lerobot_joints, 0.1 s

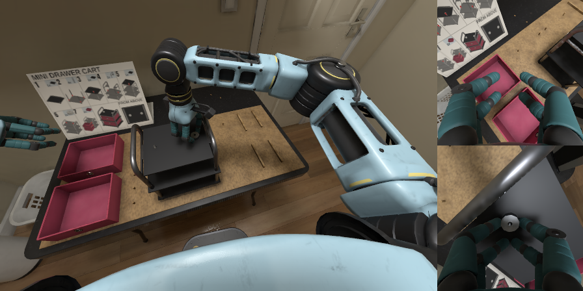R joints 95 13 -85 89 95 -96 -70, 441 21 229, 0 0 -100, -84 54 0, 23, tips 18 -20 131, 19 20 131, -19 9 128, -19 -9 128. L joints 128 97 -112 108 104 -73 66, 469 409 278, 47 -33 -82, -58 -82 0, 30, tips 19 22 131, 19 -24 131, -19 -23 131, -19 22 131. Torso joints 643. Base. Camera 124 -12 592, 56 -11 -82, -19 -98 0
{"right_j1.pos": 95.0, "right_j2.pos": 12.6, "right_j3.pos": -85.3, "right_j4.pos": 89.0, "right_j5.pos": 94.8, "right_j6.pos": -95.7, "right_j7.pos": -70.4, "right_grip.pos": 21, "right_thumb_x.pos": 18.1, "right_thumb_y.pos": -19.7, "right_thumb_z.pos": 130.6, "right_index_x.pos": 18.6, "right_index_y.pos": 19.9, "right_index_z.pos": 131.1, "right_middle_x.pos": -18.6, "right_middle_y.pos": 9.1, "right_middle_z.pos": 128.0, "right_ring_x.pos": -18.6, "right_ring_y.pos": -9.4, "right_ring_z.pos": 127.9, "left_j1.pos": 127.5, "left_j2.pos": 97.1, "left_j3.pos": -112.2, "left_j4.pos": 107.8, "left_j5.pos": 104.1, "left_j6.pos": -73.3, "left_j7.pos": 66.3, "left_grip.pos": 27, "left_thumb_x.pos": 19.0, "left_thumb_y.pos": 22.4, "left_thumb_z.pos": 131.3, "left_index_x.pos": 18.6, "left_index_y.pos": -23.6, "left_index_z.pos": 131.4, "left_middle_x.pos": -18.6, "left_middle_y.pos": -23.0, "left_middle_z.pos": 131.2, "left_ring_x.pos": -18.6, "left_ring_y.pos": 22.4, "left_ring_z.pos": 130.6, "t1.pos": 642.5, "forward.pos": 0.0, "left.pos": 0.0, "turn_left.pos": 0.0}

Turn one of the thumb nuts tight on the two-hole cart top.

{"right_j1.pos": 95.0, "right_j2.pos": 12.5, "right_j3.pos": -85.2, "right_j4.pos": 88.8, "right_j5.pos": 94.8, "right_j6.pos": -95.8, "right_j7.pos": -68.4, "right_grip.pos": 7, "right_thumb_x.pos": 18.1, "right_thumb_y.pos": -15.0, "right_thumb_z.pos": 129.5, "right_index_x.pos": 18.6, "right_index_y.pos": 11.8, "right_index_z.pos": 129.0, "right_middle_x.pos": -18.6, "right_middle_y.pos": 11.2, "right_middle_z.pos": 128.5, "right_ring_x.pos": -18.6, "right_ring_y.pos": -11.5, "right_ring_z.pos": 128.5, "left_j1.pos": 127.5, "left_j2.pos": 97.1, "left_j3.pos": -112.2, "left_j4.pos": 107.8, "left_j5.pos": 104.1, "left_j6.pos": -73.2, "left_j7.pos": 66.3, "left_grip.pos": 27, "left_thumb_x.pos": 19.0, "left_thumb_y.pos": 22.6, "left_thumb_z.pos": 131.3, "left_index_x.pos": 18.6, "left_index_y.pos": -23.1, "left_index_z.pos": 131.5, "left_middle_x.pos": -18.6, "left_middle_y.pos": -23.6, "left_middle_z.pos": 131.3, "left_ring_x.pos": -18.6, "left_ring_y.pos": 22.6, "left_ring_z.pos": 130.6, "t1.pos": 642.6, "forward.pos": 0.0, "left.pos": 0.0, "turn_left.pos": 0.0}
